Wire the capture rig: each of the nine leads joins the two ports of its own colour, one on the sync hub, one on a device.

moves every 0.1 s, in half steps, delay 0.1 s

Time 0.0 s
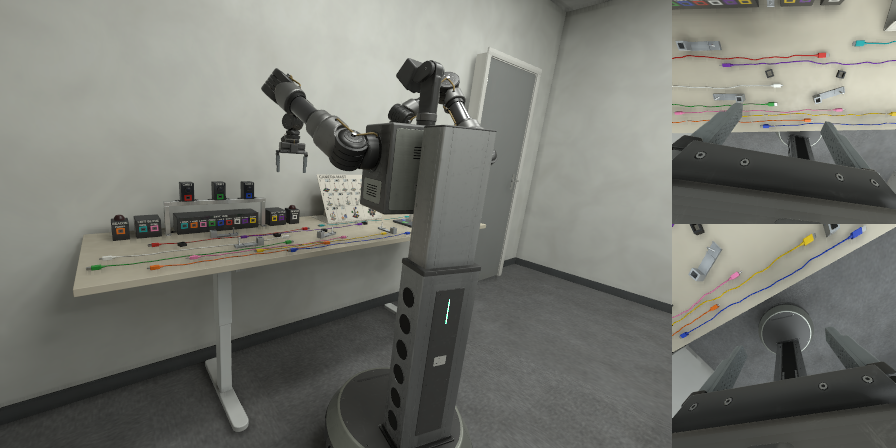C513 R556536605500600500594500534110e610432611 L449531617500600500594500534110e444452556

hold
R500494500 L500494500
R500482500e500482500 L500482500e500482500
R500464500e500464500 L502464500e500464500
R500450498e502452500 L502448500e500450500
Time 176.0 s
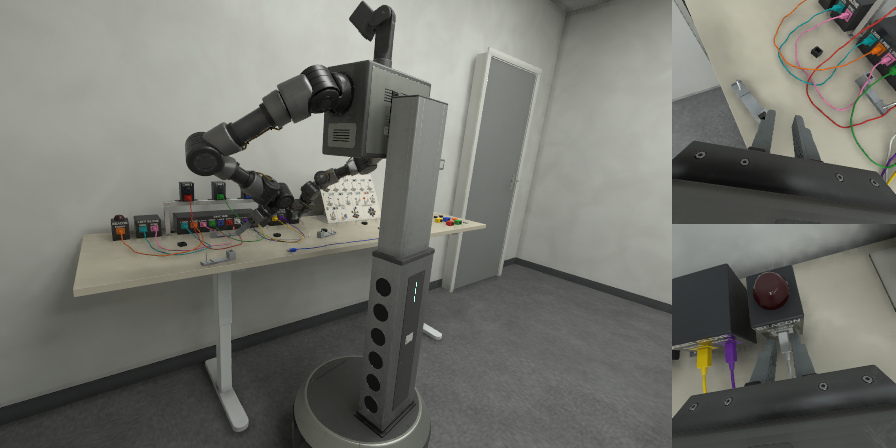C513 R450597678463577553582500557022e536516655 L411583540427568504505500600025e401511490

hold
hold
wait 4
R495500505
R492500510
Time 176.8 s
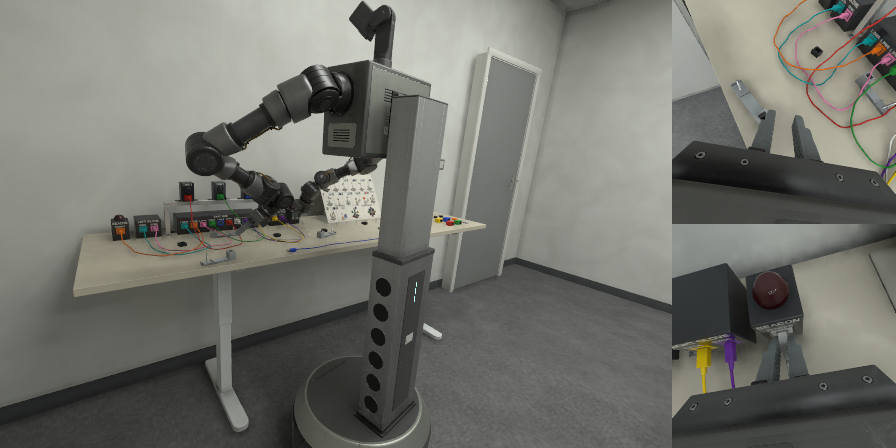C513 R450597678463577553582500557012e536516655 L411583540427568504505500600025e401511490

R487500515498502498500
R484500522
R484500522
R485500518 L497502503
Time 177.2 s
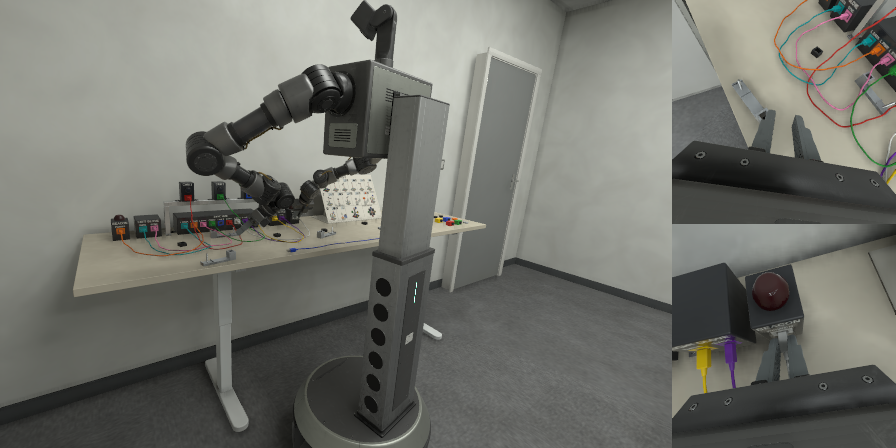C513 R450596678466579551582499557012e534516654 L411583539427568504505500600025e401511490

R492500508
R500500498 L497502503
R499500496
R499500496
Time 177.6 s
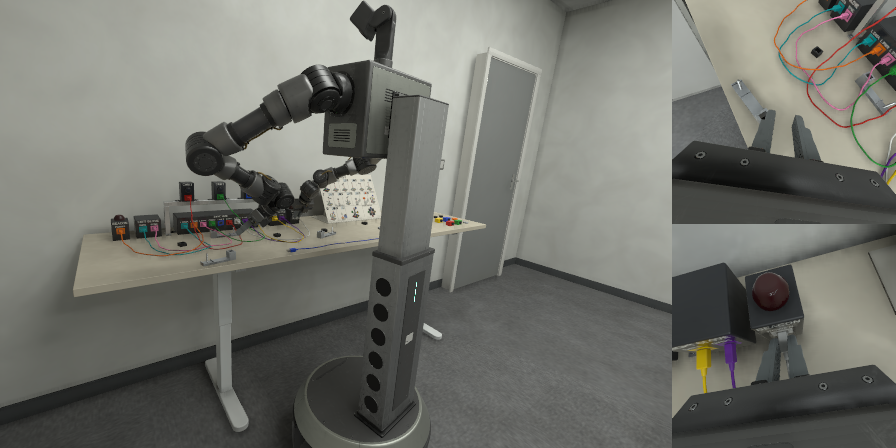C513 R450596678465578552583500556012e535516655 L411583540427568504505500600025e401510490

R500500498 L500500500
Re498494502 L500500500
hold
hold
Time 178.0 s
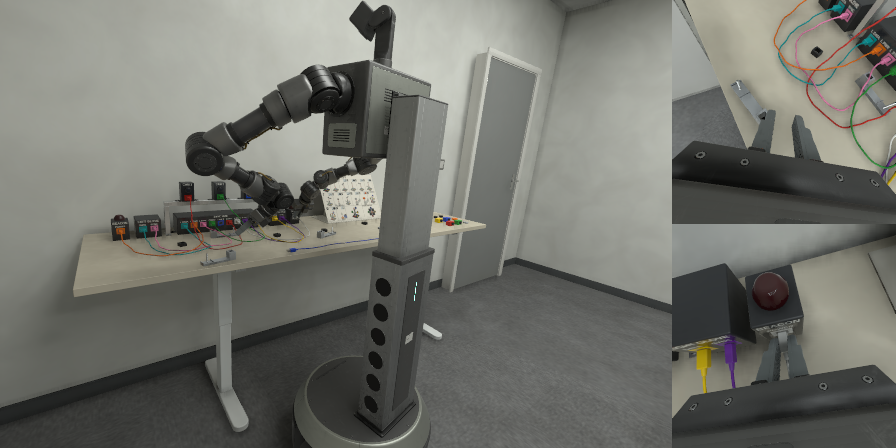C513 R450597678465578552583500556012e535515655 L411583540427568504505500600025e401510490

hold
R499500496500500500514
hold
hold
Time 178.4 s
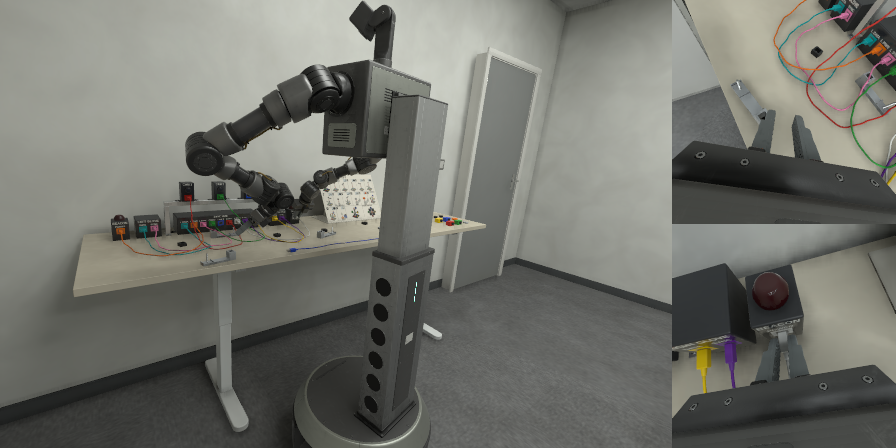C513 R450597677465578552583500556026e535516655 L411583540427568504505500600025e401511490

hold
R509488494 L507500505
R520470481 L519502512502500498500
R547462471500506500500 L536504523503500493500
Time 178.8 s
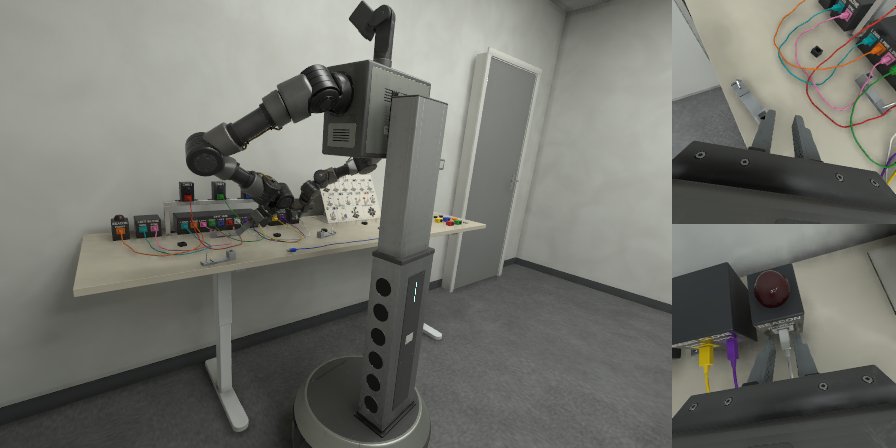C513 R451594676465578552583500556026e537515656 L412583541427569504505500600025e401511491

R579472470500516500500 L550506534504498491500
R607486473500526500500e580530509 L562506540506498489500
R618494478500530500500e585536498 L567508543506498489500
R621498482500530500500e589544485 L567508545508498488500
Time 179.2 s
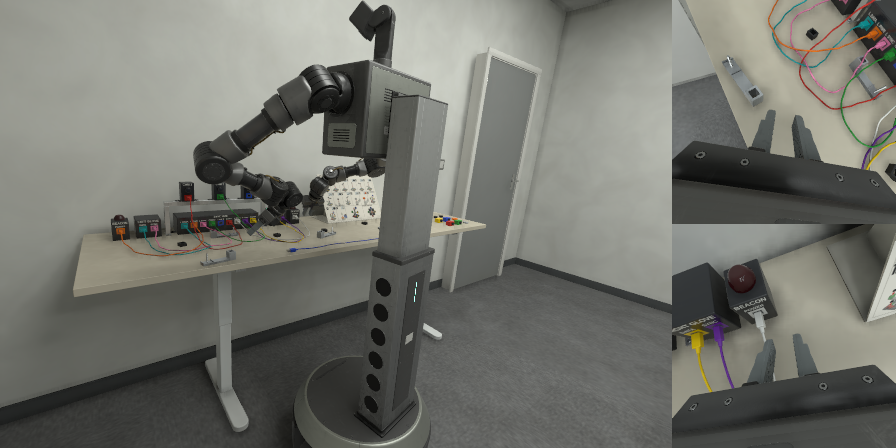C513 R470589670472578557590500543026e553520658 L424585548433574505504496600025e406519496

R622502479500530500500 L566508547508498488500
R622502479500532500500 L567508545507500486500e531534540
R622500479500532500500 L567508545507500486500
R622502479500532498500 L567508543507498486500
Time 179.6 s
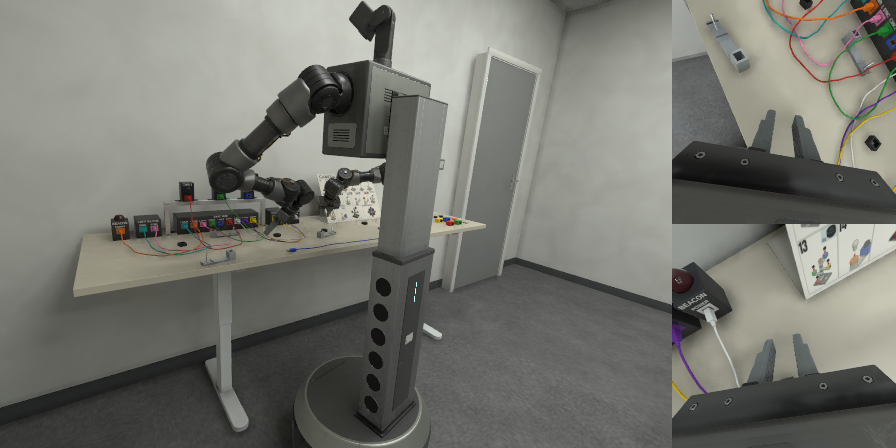C513 R494589666484578561597501524026e573531651 L437586558440579509502491600025e413526504

R622502479502532498500 L567508543506498489500
R622502477502532498503 L565508545506498489500
R622500477502532500500 L565512545506498489500
R622500477500532500500 L565514545506496490503
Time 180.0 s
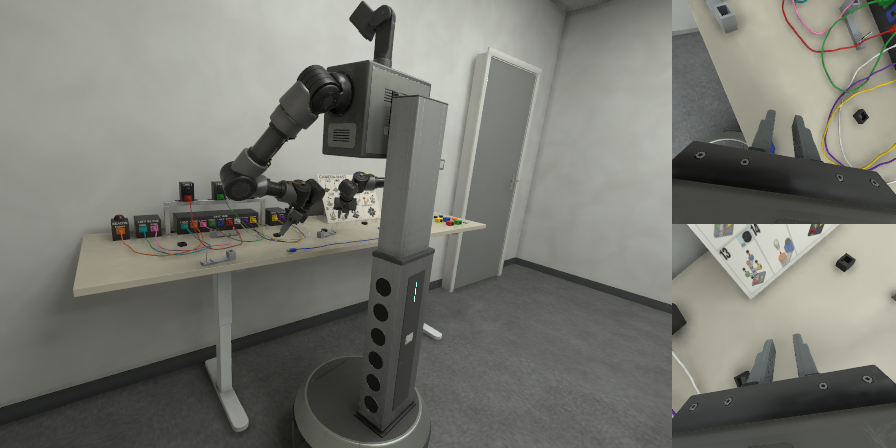C513 R519589662498578563600500502029e592536641 L451588567446584511499487599025e422533511

R620500478500530500500 L564518541503496493500
R620500478500530498500e587488467 L562520540503496493505
R622500477500530500500e585480469 L560522538501496494500
R620500476502530500500e582472474 L550520532501496496500
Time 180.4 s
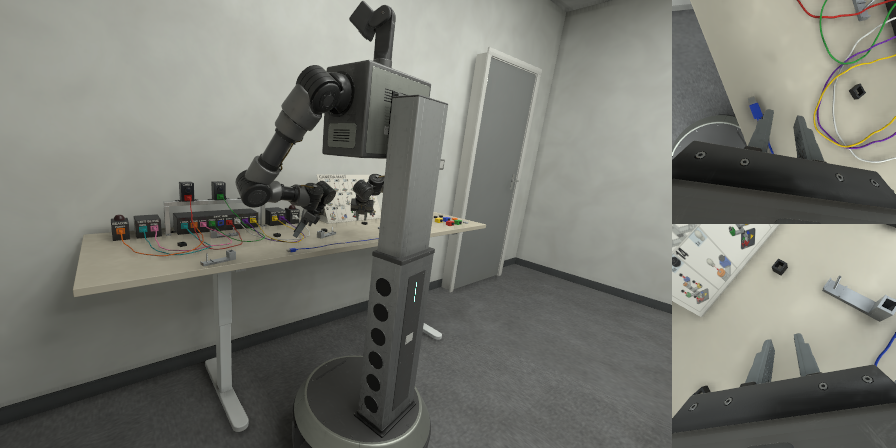C513 R543589658511578561598501481029e610534635 L463592575450586511496485599030e433539519

R620498476502530500500e580464481 L538516524501496496500
R618498476500532498500e578460483 L521510514
R620500476500532498500e579452485 L510506506502500498500
R617500474500530500500e573448488 L500502500
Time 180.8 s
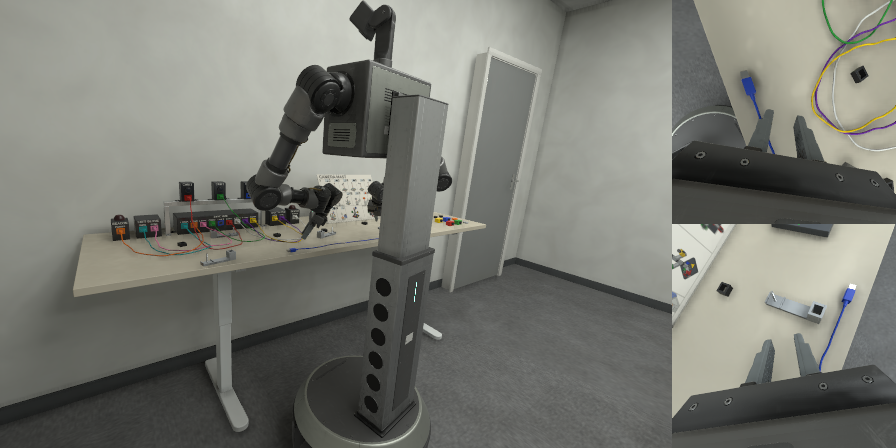C513 R568589653525578558592500460029e627525632 L469595578451587510494485599030e438541522

R619498474500530500500
R620498476500530500500
R618498476500530498500
R619500474500530498500 L500500500
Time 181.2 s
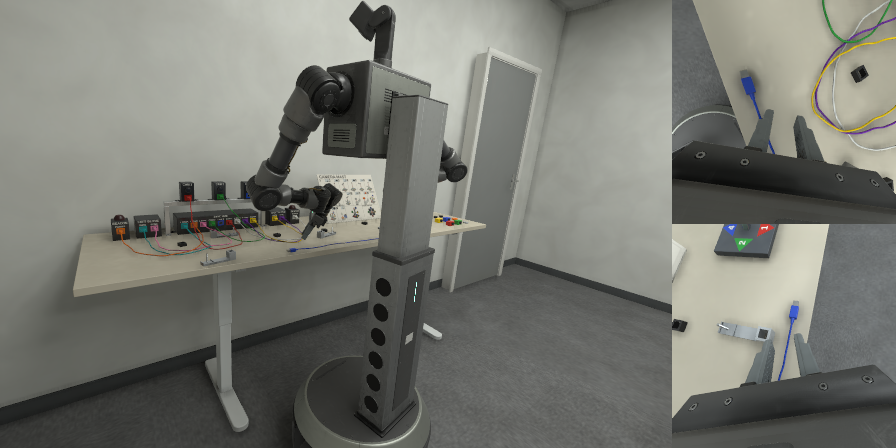C513 R592589648536578551581500442029e641512630 L468595578452587511494485599030e438541522

R617500474500530500500
R606498477500528500500
R586498481500522500500
R555498488500514498500
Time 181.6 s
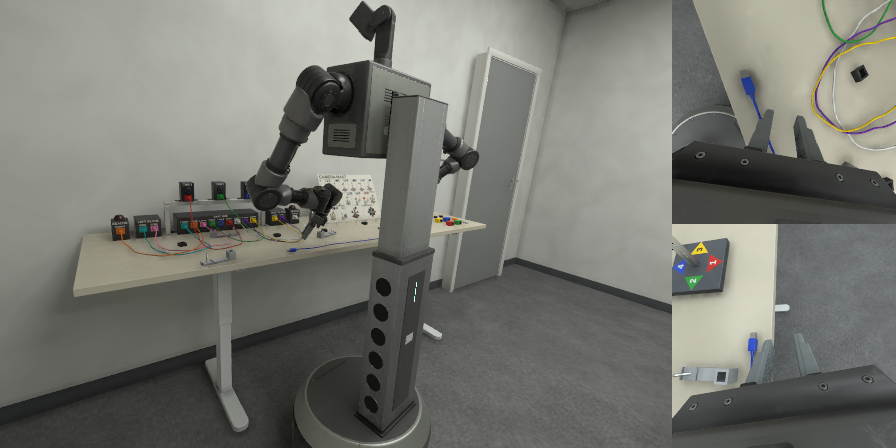C513 R613589643545578543569500428029e650499629 L469595578452587511494484599030e438541522

R523498495502506498500
hold
hold
hold
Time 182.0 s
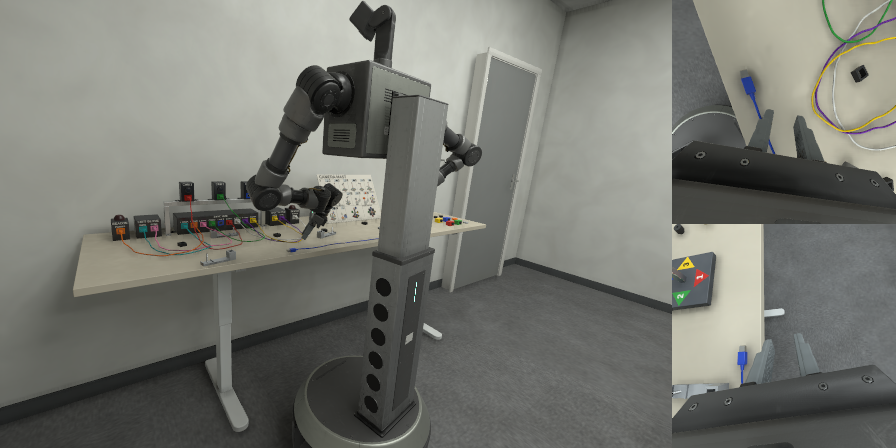C513 R616588643547577542567500426029e650497629 L468595578452587511494485599030e438541522

hold
hold
hold
R500500500 L498500500
hold
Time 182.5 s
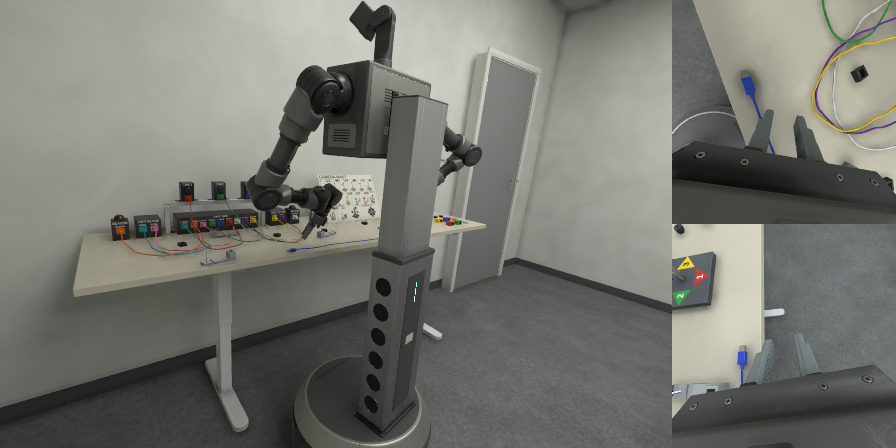C513 R616588643547577542567500426029e650497629 L469595578452587511494485599030e438541522

hold
hold
R500496500e501494496 L500496498e498492502
R500484500e501482496 L500484500e498480502
R500472500e502470498 L500472500e500470500
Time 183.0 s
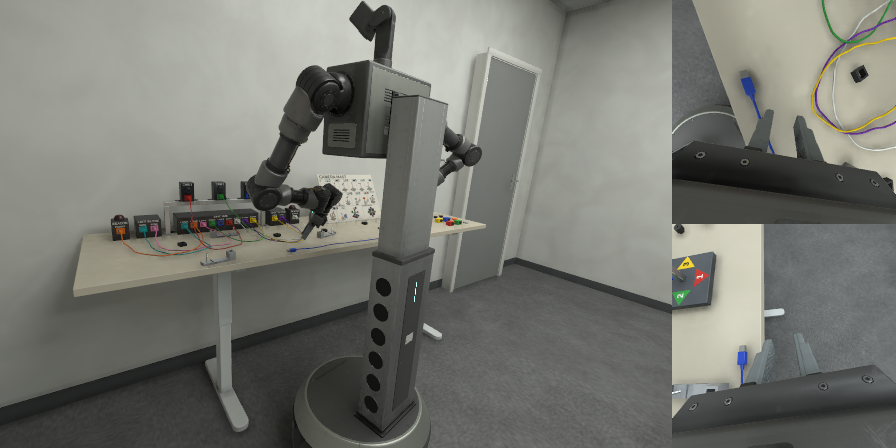C513 R616588643547578542567500426029e651496628 L468594578452587511494485599030e437539522

R500468500e500468500 L500470500e500470500
R500480500e500480500 L500482498e500480498
Re502492500
hold
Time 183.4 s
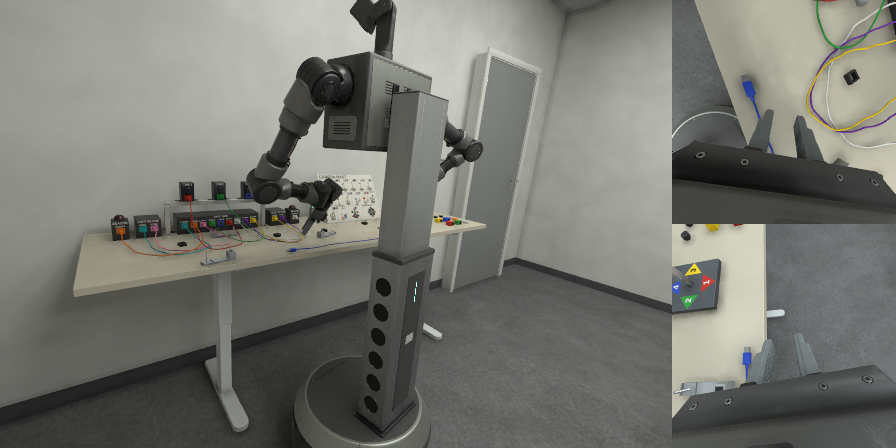C513 R616583643547578542567500426029e651492628 L468589578452587511494484599030e438535522

hold
hold
hold
B500500503
B500500515
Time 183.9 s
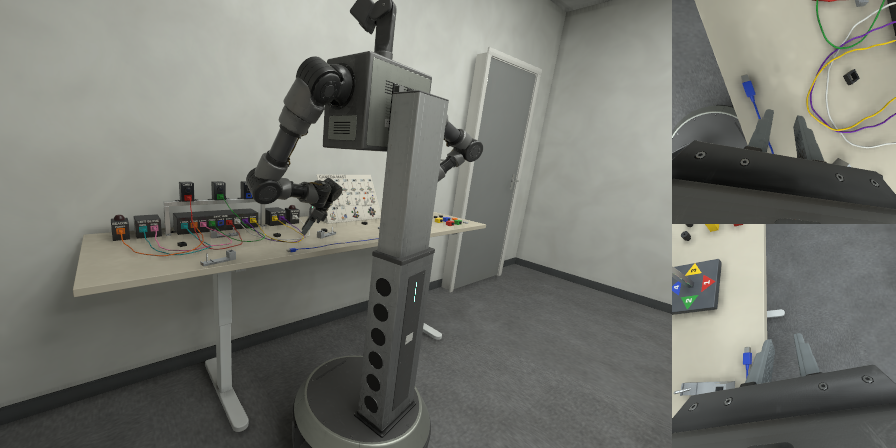C513 R616583643547578542567500426029e650492629 L468589578452587511494485599030e438535522

B500500533
R496500501 B500500548
R494498499500500500500 L498500498 B500500552
R496498499 B500500546
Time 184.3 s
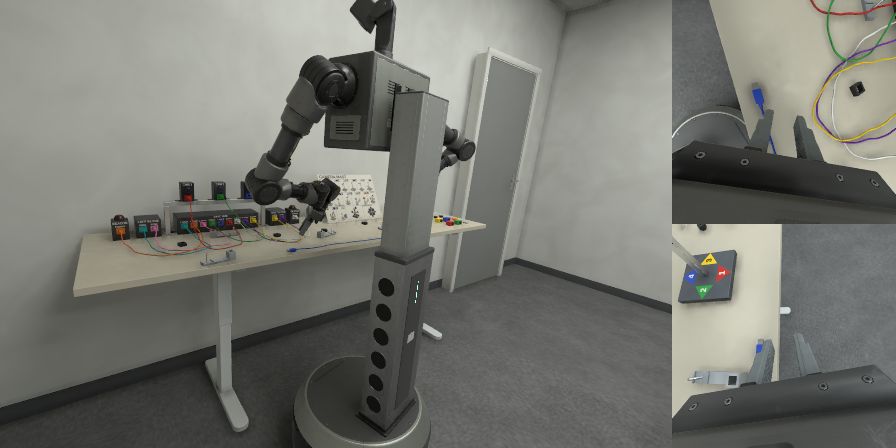C513 R605583650542578547574500433029e638492641 L464589571451587506484485598030e439535510

B500500529
R504502499
R506502499 L502498502
hold
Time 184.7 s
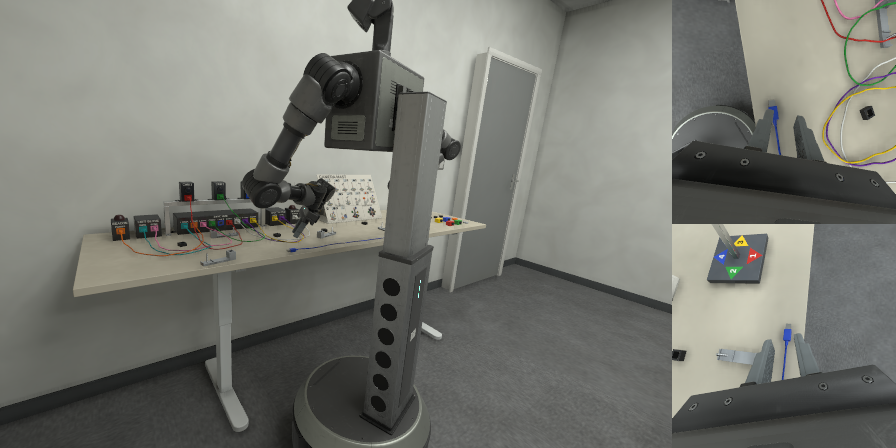C513 R595583654539578550579500438029e632492646 L461589565451587502477484596030e440535505

hold
R498498500
hold
L500500500
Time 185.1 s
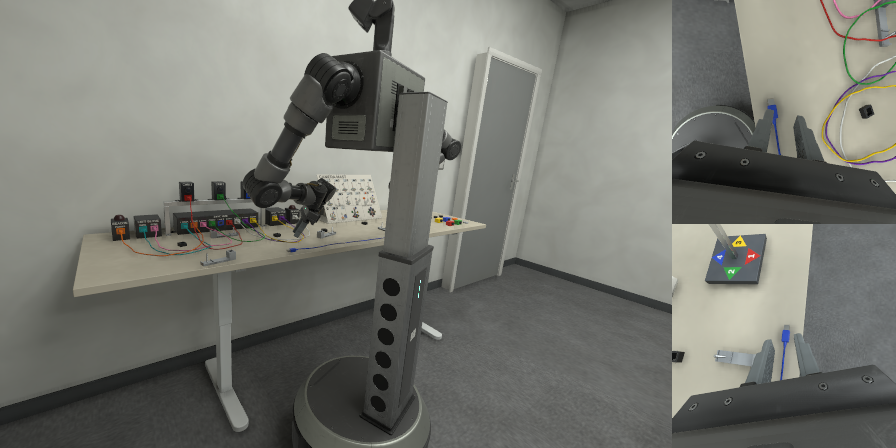C513 R596583654539578550579500438029e632492646 L461589566451587502477485596030e440535505

hold
hold
hold
R505524513500506500500 L500514498497498503500
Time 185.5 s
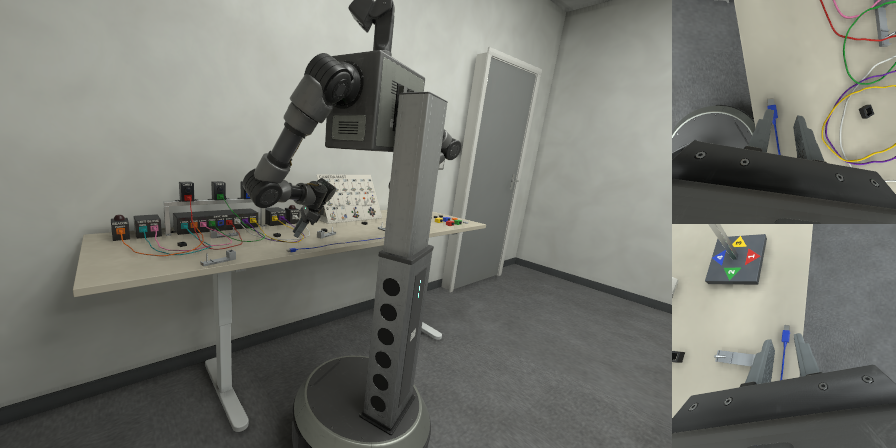C513 R596583654539578550579500438029e632492646 L461589566451587502477485596030e440535505

R512550526500512500500 L499526496493496504500
R519562531500516500500 L499532496491494504500
R516554527500514500500 L500526498493496504500
R510534518500508500500 L500518498497498503500
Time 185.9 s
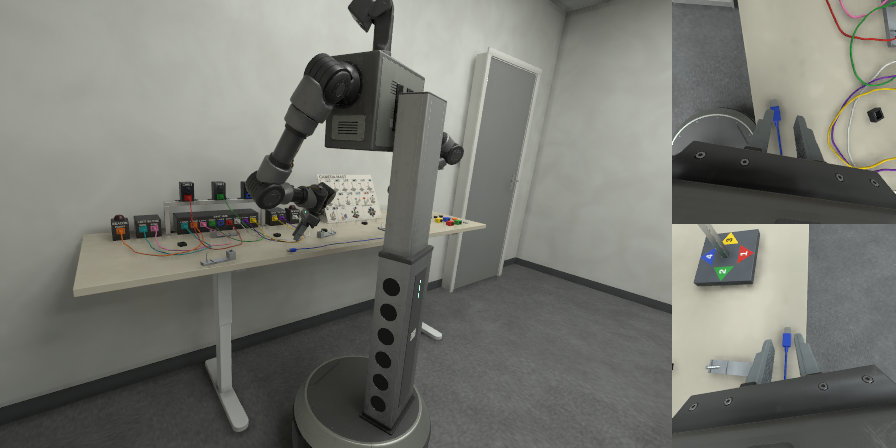C513 R599592659543578546573500432029e634501635 L461594565448586497475489596030e444537506

L500508498
hold
hold
R500500500
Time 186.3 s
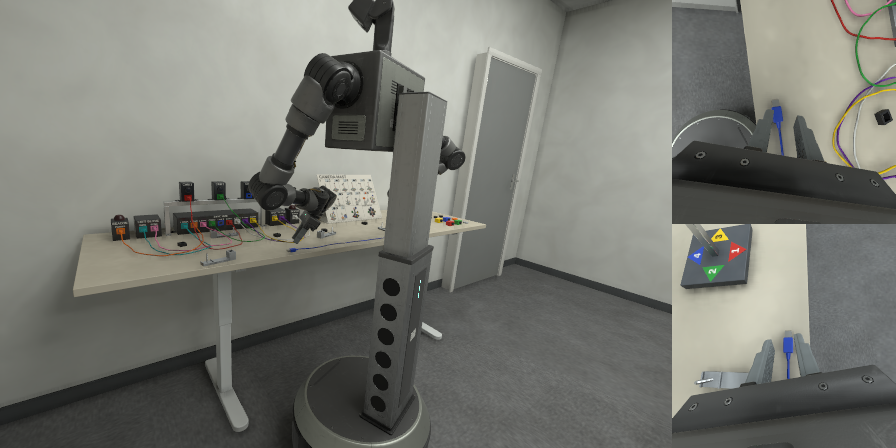C513 R599595660544578545572500430029e634502634 L461596565448585496474489596030e444537507

hold
hold
R500510498 L498510498495496503500
R500520498 L497518497490494508500
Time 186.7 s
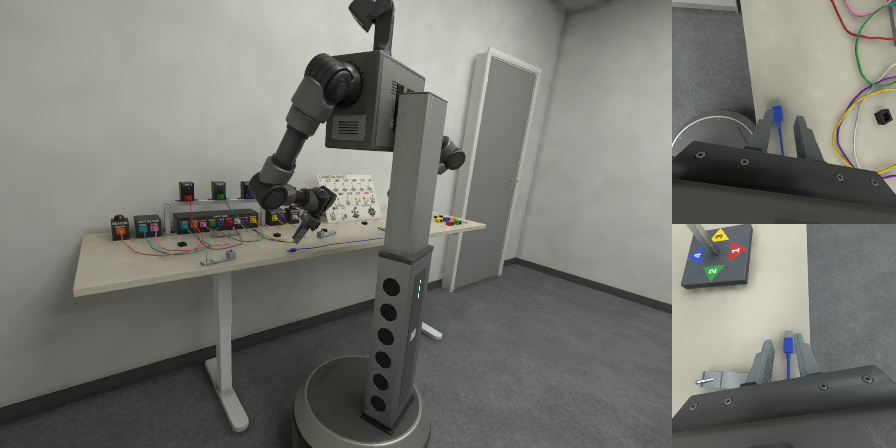C513 R599595661544578545572500430029e634502634 L461596565448585495474489596030e445537507

R502530500 L497526497486492511500
R502532502 L497528497484492512500
R502530500 L497528497486494509500
R500526500 L497524497490496508500
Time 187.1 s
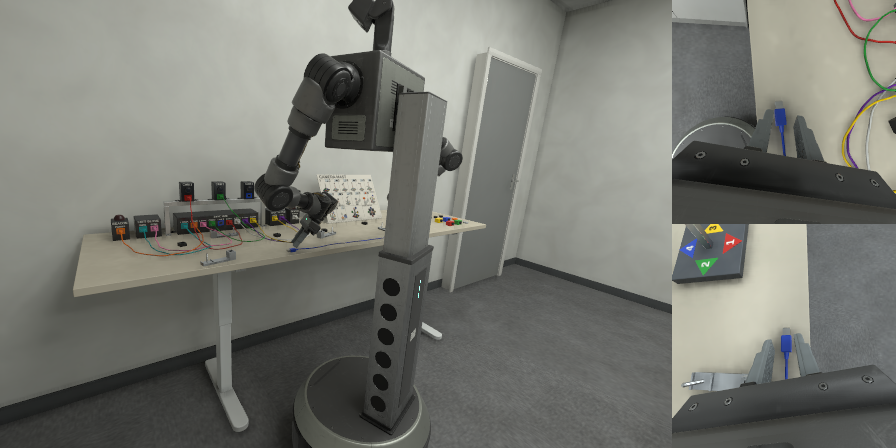C513 R600601661544578545572500430029e631505636 L460601564442580484469497595030e451539512

R500518500 L497518497493496506500
R500512498 L500512498
hold
hold
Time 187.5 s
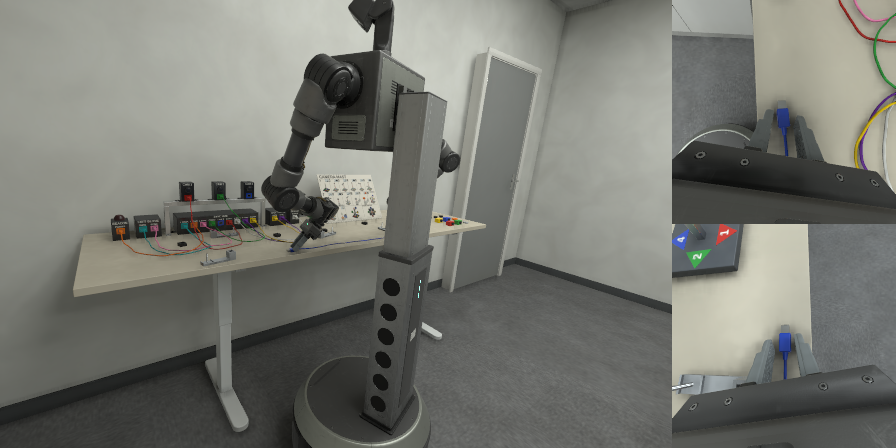C513 R600605660544578545572500430029e629506637 L460605564440577479468500595030e454539513

hold
R500500500500500500471 L498500498500500500470
hold
hold
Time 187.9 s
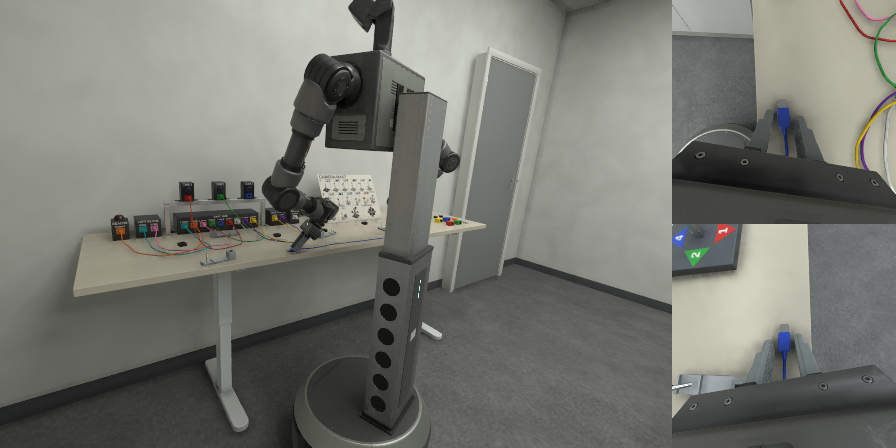C513 R600605660544578545572500430021e629506637 L460605564440577479468500595019e453539513

hold
hold
hold
R498490498 L502490502503504497500
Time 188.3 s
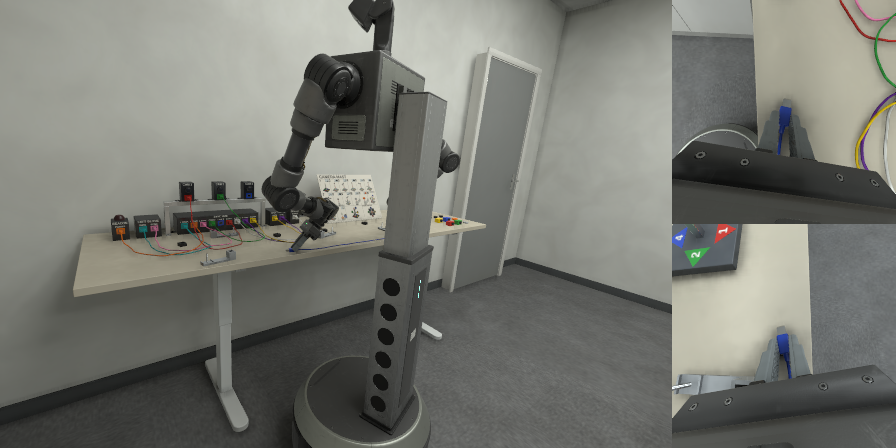C513 R600605660544578545572500430015e629506637 L460605564440577479468500595015e453539513

R495474497500498500500 L505476505510508492500
R493456495500494500500 L508458508516516488500
R490440494500490498500 L509446512519524486500
R481434490500482498500 L505438511518532488500
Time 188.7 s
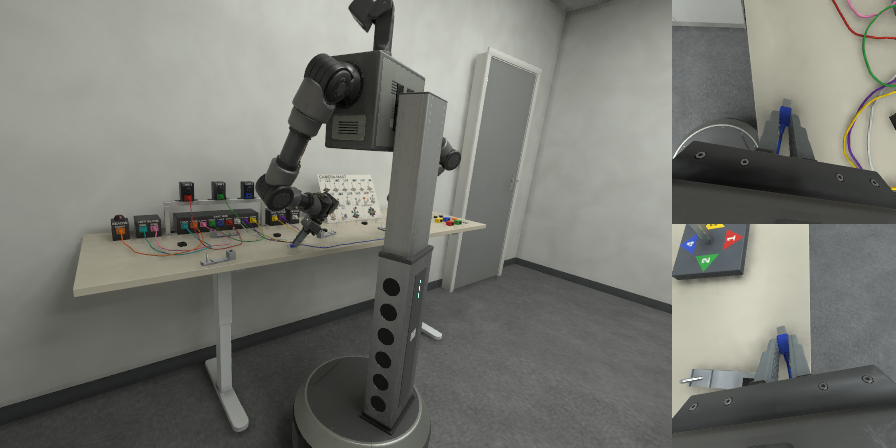C513 R598597660542578547574500433015e632501639 L461597566444583493478493597015e446537509

R470432486498474498500e480442576 L497434507515536493500
R455432483498466498500e461448584 L488432503510536498500
R439430474498462498500e461468564 L480430504503536503500
R421436474500464498500e468500534 L471436506498530509500
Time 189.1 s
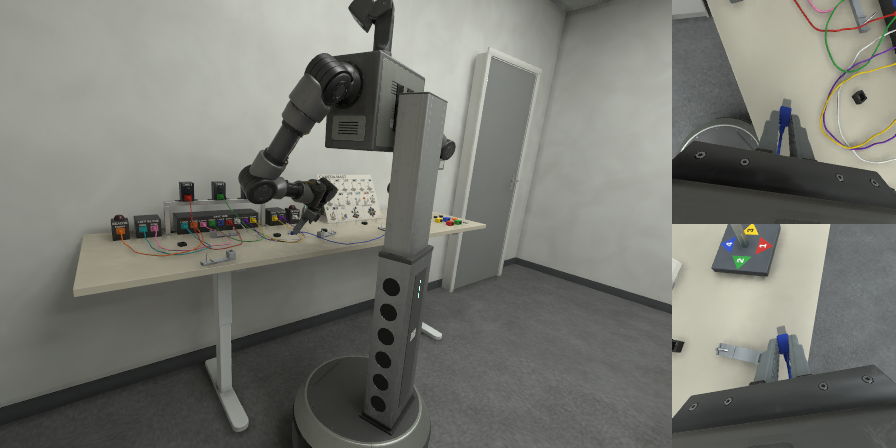C513 R590583656532578554587499451015e625491655 L459583567448584513502486599015e433530505

R402450472498472500500 L459448511494522511500
R388462473498478502500 L450458515494514511500
R383470479501482506500 L447468520494510510500
R379474481500484510500 L445472522493508508500
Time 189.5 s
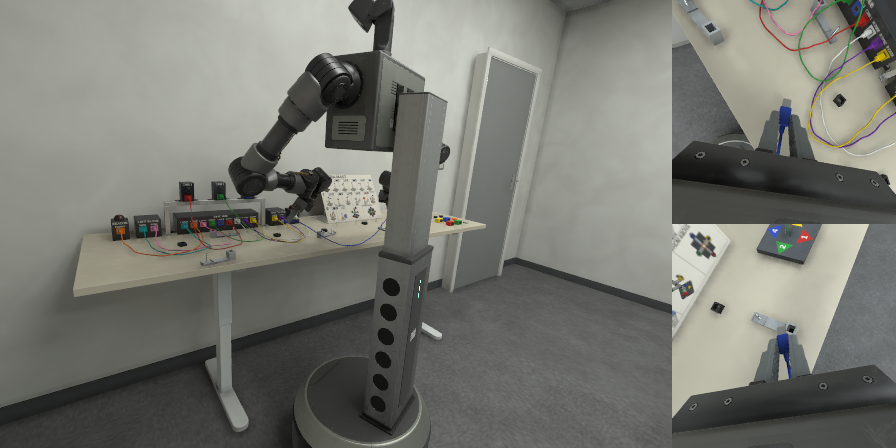C513 R569574651521579558594499467015e621502651 L450574569443581517516490598015e427526505

R377474482499484513500 L445474522492506508500
R379474479497484515500 L445474520493506508500
R376474478498486519500 L445472522493506508500
R378474477498486521500 L447474520495508505500
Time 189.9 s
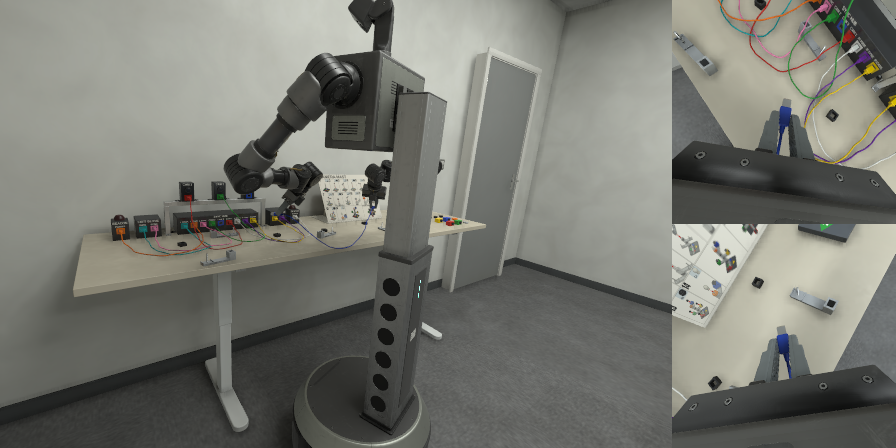C513 R544569647507581558597509477015e610517646 L439569574440579515520496598015e425524504

R378474477499486523500 L449474519495510505500
R378472476497482523500 L449476519497512503500
R378472476498476519500 L449478521498512502500
R379470473499470515500e419538493 L451482519498514502500
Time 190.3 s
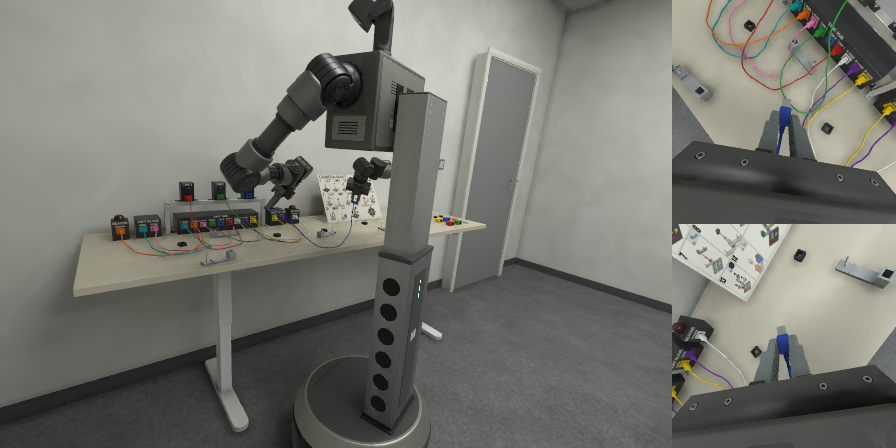C513 R519564642488581557597522489015e595529643 L429564578440578518528500596015e424524501

R381468471500466508500e412534493 L453484519500516502500
R383466468501464504500 L454486516500518500500
R384464468504464501500 L454488516500520500500
R386464466506466499500 L456490516500522500500
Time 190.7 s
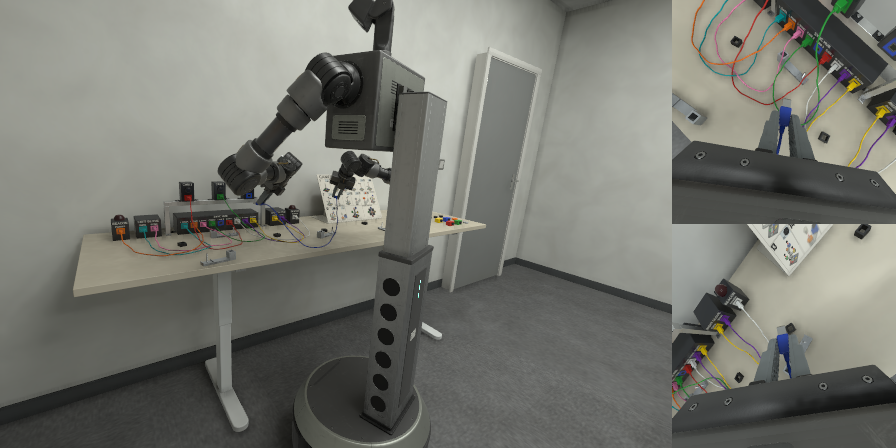C513 R495557636472580553596526512015e576536640 L419561582442578524539500592015e425526496

R386462466506468499500 L456492516500522502500
R386462466506470499500 L456494514500522502500
R386460466507472503500 L456492514502522502500
R386462466507474503500 L458492513502522500500
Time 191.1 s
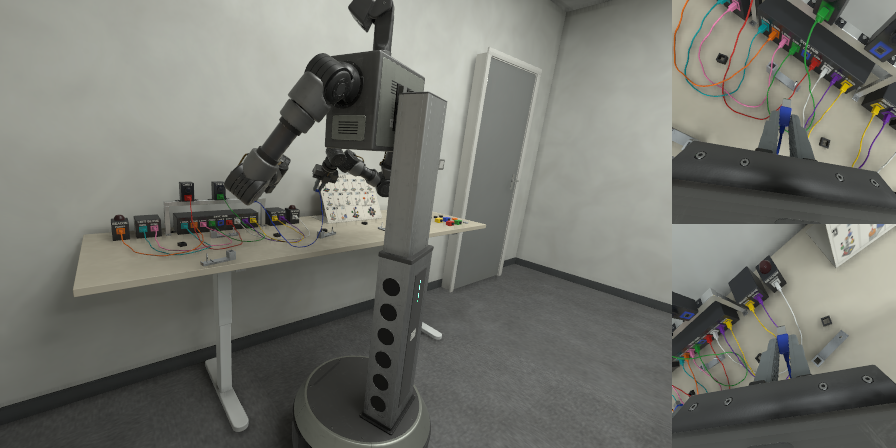C513 R472549629461578549591524533015e554539635 L410560584447578533553500585015e435534491

R388462467507476503500 L458492513500522502500
R389462469508480498500 L456494516500522502500
R390464473509484496500 L453496519500522502500
R389470481510488490500 L452502523500520500500
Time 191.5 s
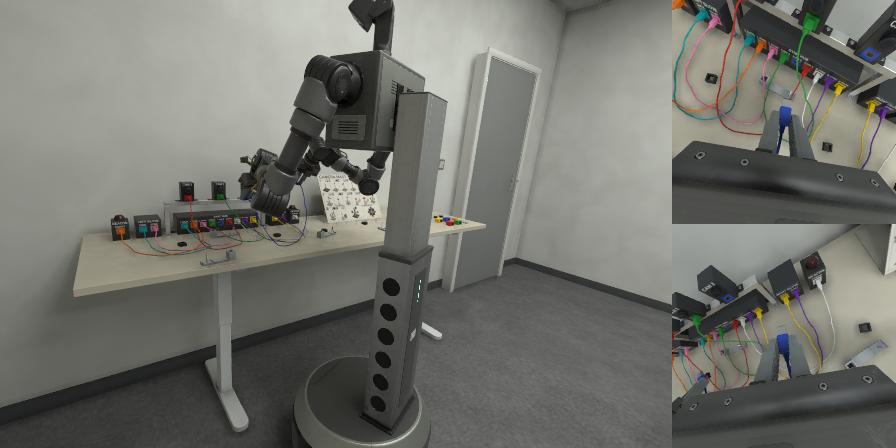C513 R449542622455576548586521547015e532537630 L401559587453578541566500575015e454543497

R390476491511492485500 L449506528500520500500
R388482502511496483500 L448514534500520500500
R390490512509496484500 L445520541500518500500
R390496522507496486500 L445526547500516500500
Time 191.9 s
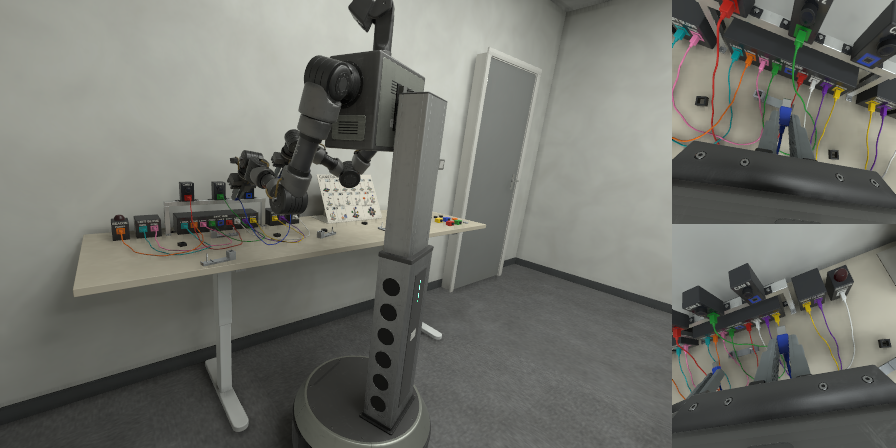C513 R427538622462577552585507552015e510527625 L390562594459578547576500565015e460542511

R392502530506494489500 L444528551500514500500
R405504533503494493500 L451528548500512502500
R425506531501494496500 L460524540500510502500
R452504523 L473516526500506500500
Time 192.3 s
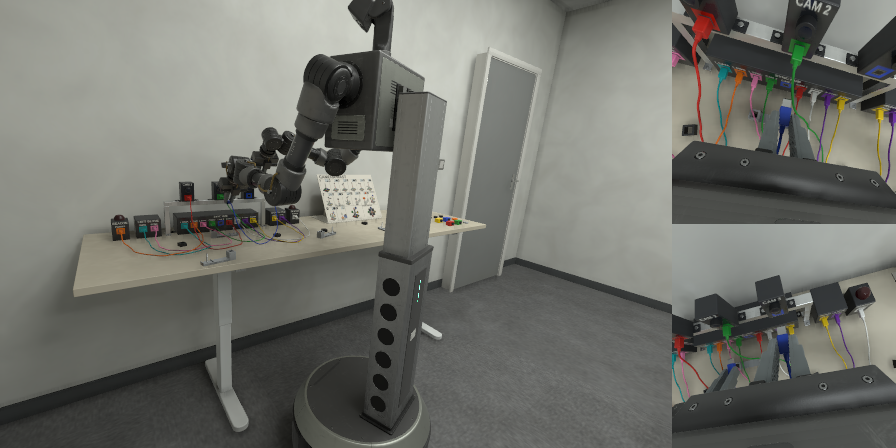C513 R407538628465578552583500555015e496514624 L380568603463578551581501558015e453537519

R480502511500496500500 L488506513
hold
hold
hold
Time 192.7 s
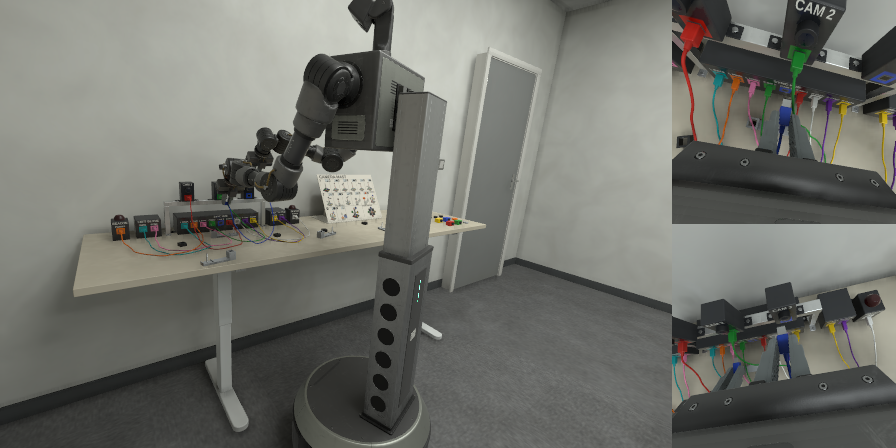C513 R404539629464578552582500557015e495512624 L378568605464578551582500557015e451535521

hold
hold
R500502502 L498500500
R500502502 L498500500
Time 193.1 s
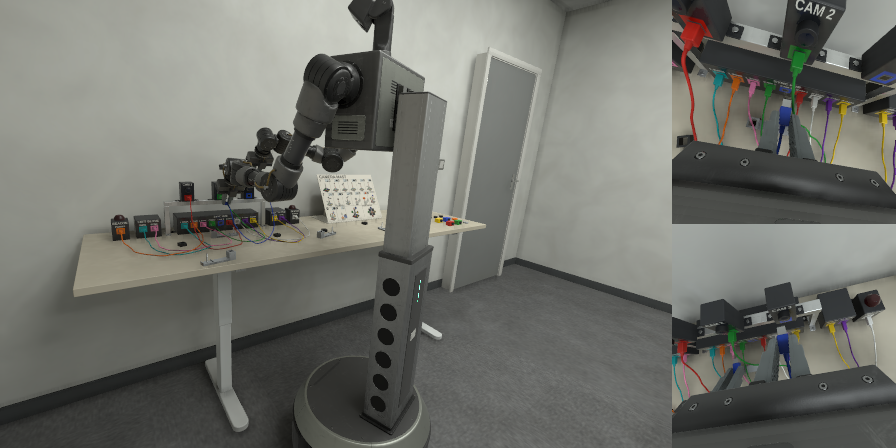C513 R404539629464578552582500557015e495512624 L378569605464578551582500557015e451535521

hold
hold
hold
R500504500 L500504500e507506505
R500514500e500514500 L502514500e507516505
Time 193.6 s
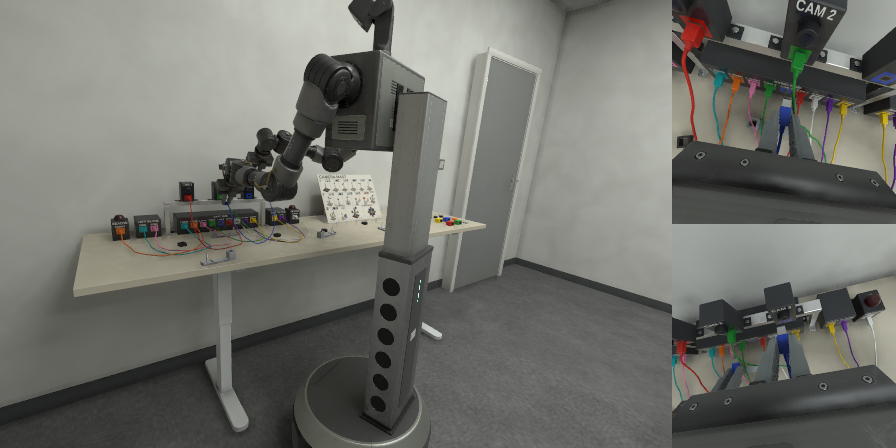C513 R404539629464578552582500557015e495513624 L378569605464578551582500557015e451535521

R500530500e500530500 L502530500e504532501
R500544500e500542500 L500546500e500542498
R500556500e502548502 L498558500e500548498
R500554500e500546502 L498554500e500546498
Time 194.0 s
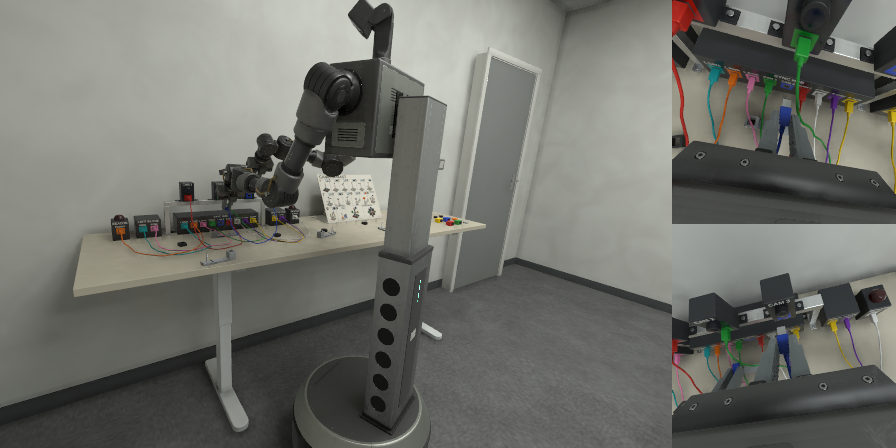C513 R404548629464578552582500557015e495520625 L378577605464578551582500557015e451543521

R500548500e500544500 L500546500e500546498
R502542500e500544500 L502542500e500544500
R502542500e500544500 L502542500e500544500
R500542500e500544500 L500542500e500544500
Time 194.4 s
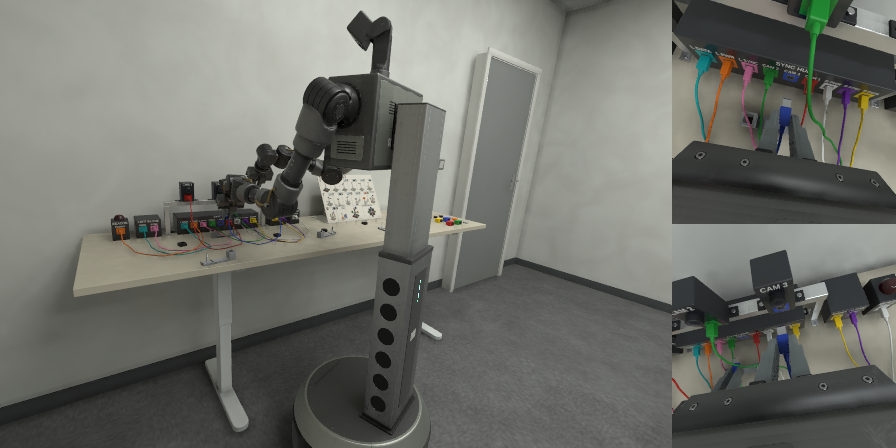C513 R404557629464578552582500557015e495529625 L378587605464578551582500557015e451552521

R500542500e500544500 L500542500e500544500
R500536500e498542498 L500536500e500544502
R500520500e498532498 L502520500e500534502
hold
